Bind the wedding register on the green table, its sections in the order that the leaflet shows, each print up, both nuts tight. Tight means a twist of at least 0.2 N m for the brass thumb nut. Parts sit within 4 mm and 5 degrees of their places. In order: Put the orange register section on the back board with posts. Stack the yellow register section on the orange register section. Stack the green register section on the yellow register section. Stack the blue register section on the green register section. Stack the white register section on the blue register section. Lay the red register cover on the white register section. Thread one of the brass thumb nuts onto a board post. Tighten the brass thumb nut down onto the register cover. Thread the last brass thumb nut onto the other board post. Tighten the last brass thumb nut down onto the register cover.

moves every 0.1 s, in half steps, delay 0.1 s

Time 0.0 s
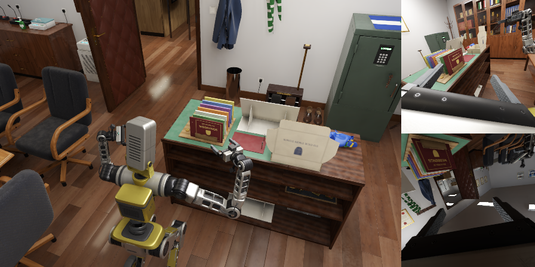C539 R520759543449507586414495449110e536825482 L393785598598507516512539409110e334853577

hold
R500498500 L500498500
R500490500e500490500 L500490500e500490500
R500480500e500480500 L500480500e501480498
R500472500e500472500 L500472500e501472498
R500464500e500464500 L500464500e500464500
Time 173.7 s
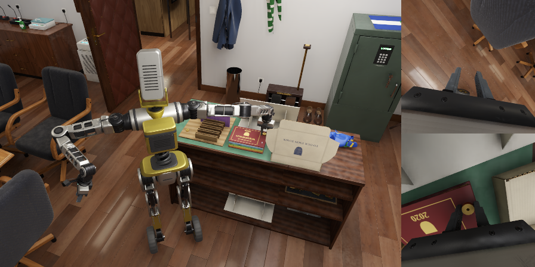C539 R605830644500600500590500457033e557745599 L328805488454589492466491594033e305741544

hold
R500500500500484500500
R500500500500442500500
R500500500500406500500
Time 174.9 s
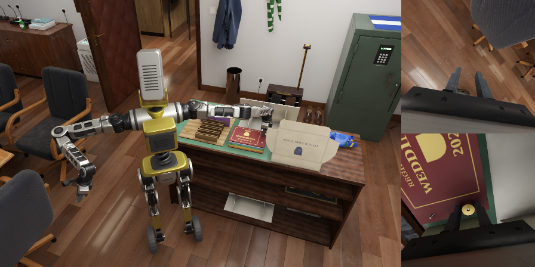C539 R605830644500600500507500600033e557747598 L328805488454589492466491594033e305742544

R500500500500394500500
R501502498501392498500
R502502501501392498500
R502500501500394500500e500508500
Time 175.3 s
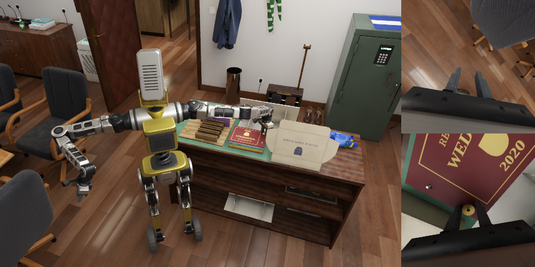C539 R605830644500600500440500580033e557748597 L328805488454589492466491594033e305741544

R502500501500394500500
R500500500500392500500
R500500500500392500500e498506496
R500500500500392500500
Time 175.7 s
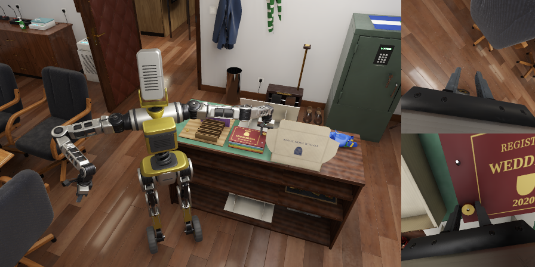C539 R605830644500600500401500510033e557749597 L328805488454589492466491594033e305741544

R500502500500394500500
R500500500500394500500
R501500498500392500500e499506497
R500502500500392500500
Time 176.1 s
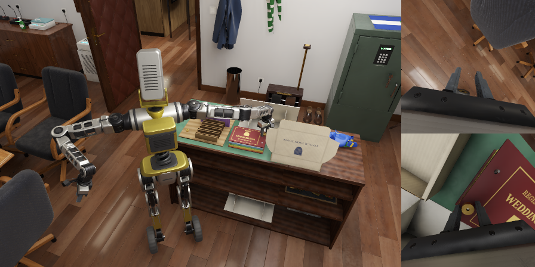C539 R605830644500600500432500427033e557750596 L328805488454589492466491594033e305741544

R500502500500394500500
R501502498500392500500e498504496
R501502498500392500500
R501502498500394500500
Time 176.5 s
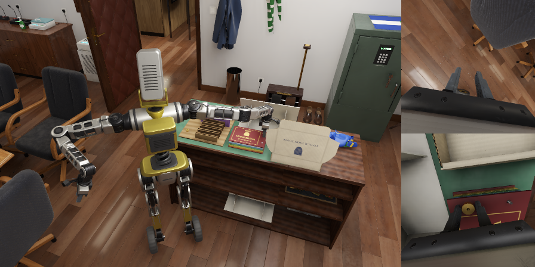C539 R605830644500600500497500400033e557750596 L328805488454589492466491594033e305741544

R500502500500394500500e498506496
R502502501500410500467
R502500501500450500500
hold
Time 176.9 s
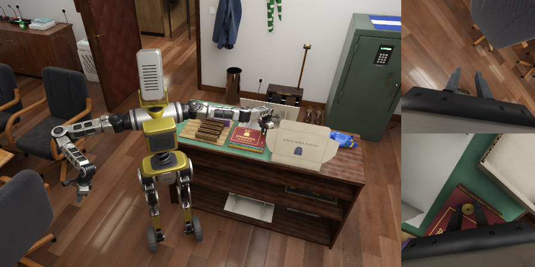C539 R605830644500600500556500417026e557751596 L328805488454589492466491594033e305741544

hold
R502502501500520500500
R502502501500564500500
R502502501500602500500e498500499
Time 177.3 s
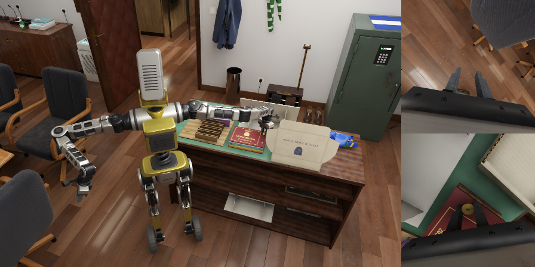C539 R605830644500600500528500404026e557750596 L328805488454589492466491594033e305741544

R502502501500616500500
R502502501500618500500
R502502501500618500500e498500499
R500502500500618500500
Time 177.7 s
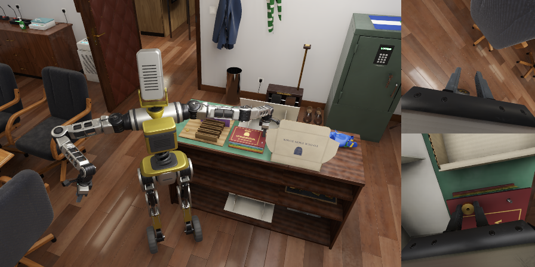C539 R605830644500600500443500418026e557750596 L328805488454589492466491594033e305741544

R501502498500616500500
R501502498500616500500e500498500
R501502498500616500500
R500502500500616500500
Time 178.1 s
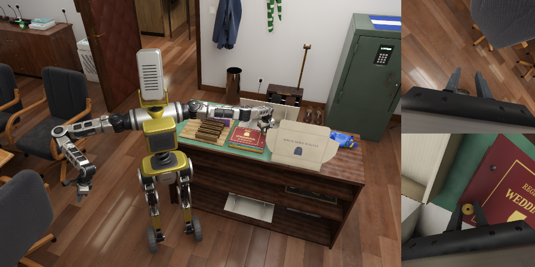C539 R605830644500600500400500492026e557749597 L328805488454589492466491594033e305741544

R498502499500616500500e502496501
R498502499500616500500
R498502499500616500500e499500497
R498502499500616500500
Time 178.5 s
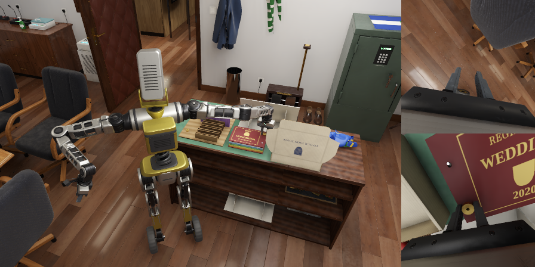C539 R605830644500600500423500564026e557748597 L328805488454589492466491594033e305741544

R498502499500616500500
R498502499500616500500e500498500
R497502501500616500500
R497502501500616500500
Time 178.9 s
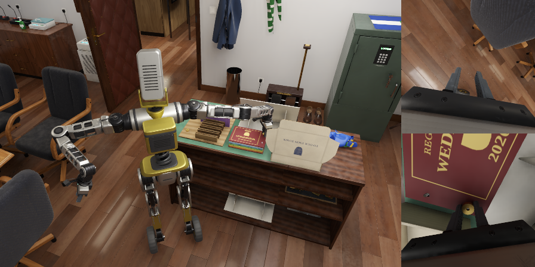C539 R605830644500600500512500599026e557747598 L328805488454589492466491594033e305741544

R497502501500616500500e502500504
R497502501502616501500
R497504501502616501500
R497504501500616500500
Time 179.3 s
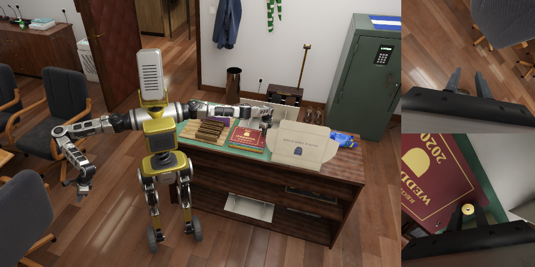C539 R605830644500600500585500553026e557746598 L328805488454589492466491594033e305741544

R499504502500616500500e499498502
R499504502500616500500
R499504502500616500500
R499504502500596500500
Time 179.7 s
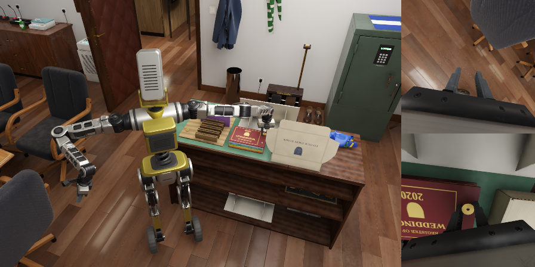C539 R605830644500600500595500470025e557745599 L328805488454589492466491594033e305741544

R499504502500552500500
hold
R499504502500502500500
hold
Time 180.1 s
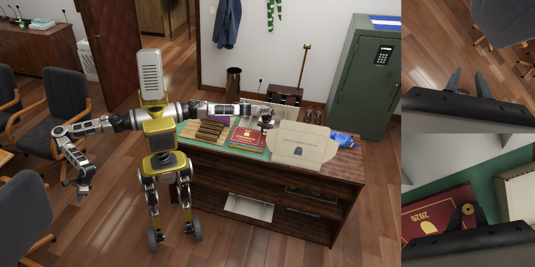C539 R605830644500600500590500456025e557744600 L328805488454589492466491594033e305741544

hold
R500500500
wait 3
R500500500500500500510
R500500500500500500508
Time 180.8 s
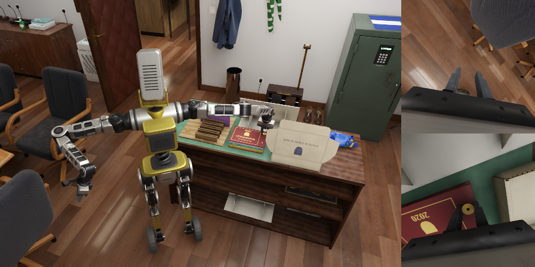C539 R605830644500600500590500456025e557744599 L328805488454589492466491594033e305741544

hold
hold
R500502500500488500500
R499502502500446500500
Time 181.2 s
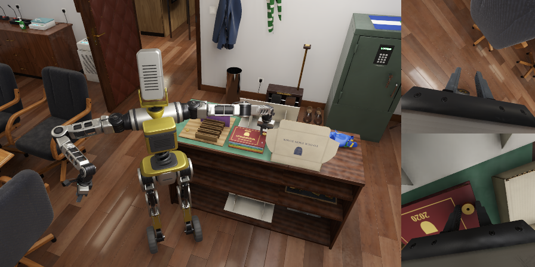C539 R605830644500600500591500460033e557744599 L328805488454589492466491594033e305741544

R499504502500406500500
R501504503500390500500e500510500
R502504501500388500500
R500504500500388500500
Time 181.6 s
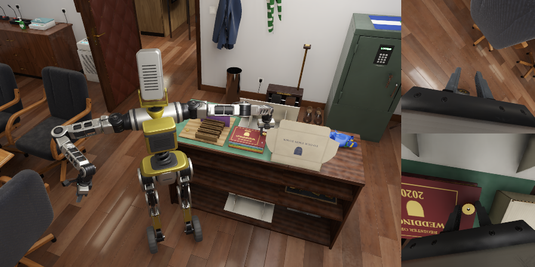C539 R605830644500600500594500535033e557745599 L328805488454589492466491594033e305741544

R500504500500388500500e497506493
R501504498500388500500
R500504500500386500500
R503504499500386500500e498508496
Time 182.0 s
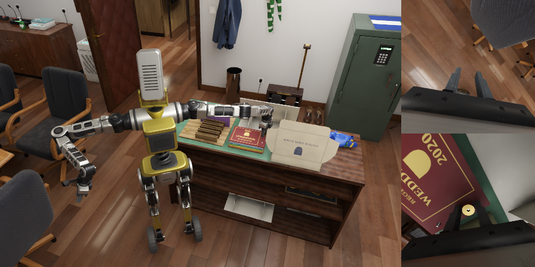C539 R605830644500600500544500590033e557746598 L328805488454589492466491594033e305741544

R499504502500386500500
R500504500500388500500
R503504499500388500500e499510497
R500504500500388500500
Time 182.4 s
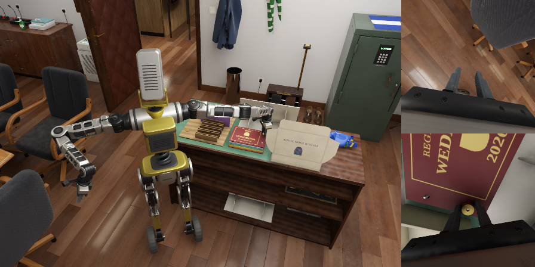C539 R605830644500600500451500587033e557747598 L328805488454589492466491594033e305741544

R499504497500386500500
R501504498500386500500
R500504500500388500500e499510497
R500504500500388500500
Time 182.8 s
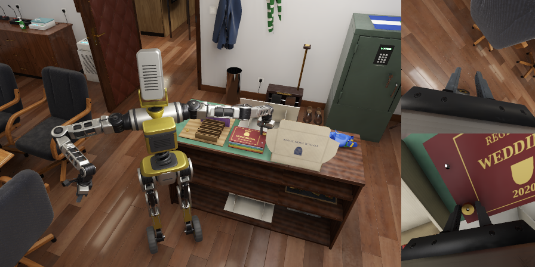C539 R605830644500600500405500530033e557748597 L328805488454589492466491594033e305741544

R501504498500388500500
R500504500500386500500
R501504498500386500500e499508497
R501504498500388500500
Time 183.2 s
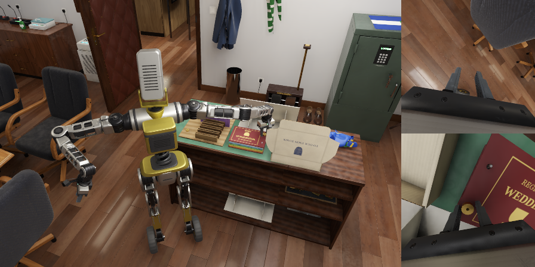C539 R605830644500600500415500447033e557749597 L328805488454589492466491594033e305741544

R501504498500388500500
R500504500500386500500e499506497
R502504501500386500500
R502504501500388500500
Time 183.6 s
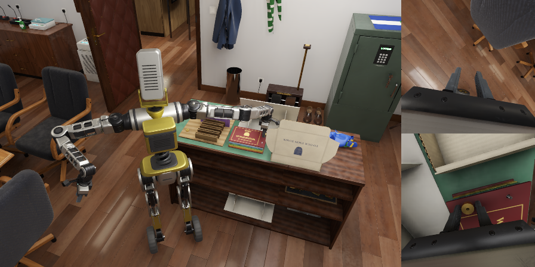C539 R605830644500600500485500401033e557750597 L328805488454589492466491594033e305741544

R502504501500398500467e498508499
R500504500500438500500
hold
hold
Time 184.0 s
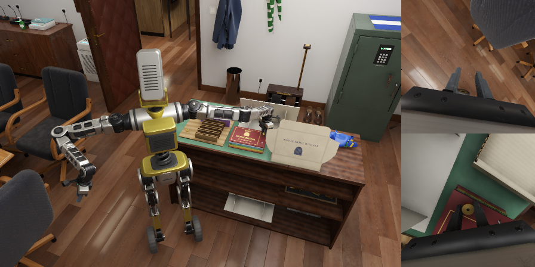C539 R605830644500600500543500410026e557751596 L328805488454589492466491594033e305741544

R500504500500512500500
R500504500500556500500
R499504502500598500500
R499504502500616500500e498498499
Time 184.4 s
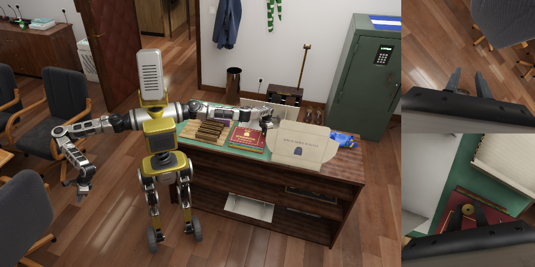C539 R605830644500600500506500400026e557750597 L328805488454589492466491594033e305741544

R500504500500618500500
R500504500500620500500
R500504500500620500500e500500500
R499504502500620500500
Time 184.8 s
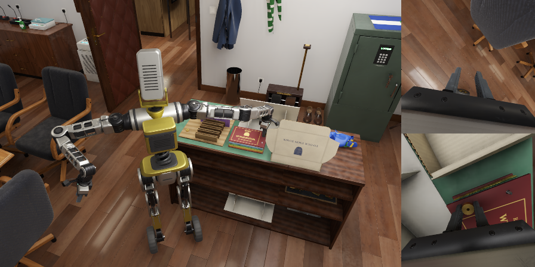C539 R605830644500600500426500433026e557749597 L328805488454589492466491594033e305741544

R499504502500620500500
R500504500500620500500e498496499
R500504500500620500500
R500504500500620500500
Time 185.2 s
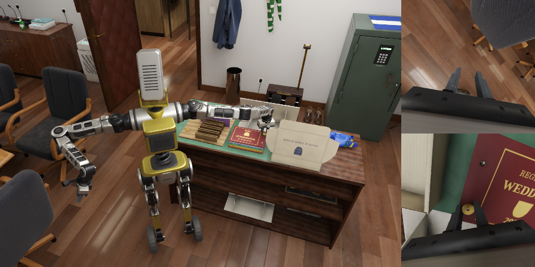C539 R605830644500600500401500516026e557748597 L328805488454589492466491594033e305741544

R499504502500618500500e498498499
R499504502500618500500
R500504500500620500500
R500504500500620500500e501496503
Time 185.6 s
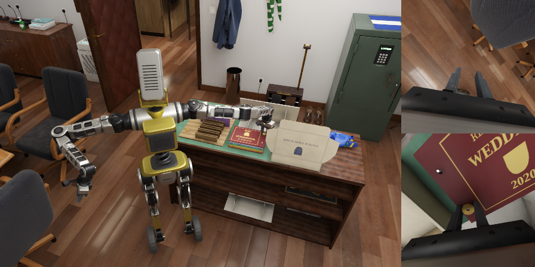C539 R605830644500600500440500580026e557747598 L328805488454589492466491594033e305741544

R500504500500620500500
R500504500500620500500
R499506502500620500500e499498502
R499506502500620500500
